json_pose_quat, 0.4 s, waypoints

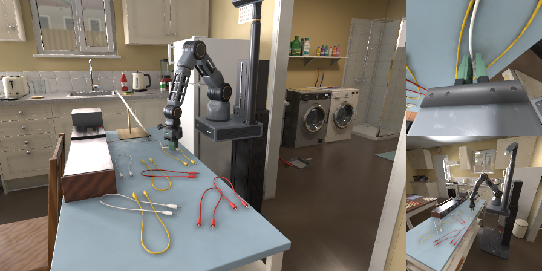R 397 157 34, 0 0 -100, -77 -63 0, 11. Base. Camera 746 1391 472, -37 -89 -28, -92 38 1
{"arm": {"position": [0.397, 0.157, 0.034], "rotation": [0.000, 0.904, -0.428, 0.002], "gripper": 0.011}, "base": [0.000, 0.000, 0.000]}

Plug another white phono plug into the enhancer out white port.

{"arm": {"position": [0.418, 0.137, 0.074], "rotation": [0.000, 0.833, -0.553, 0.003], "gripper": 0.000}}
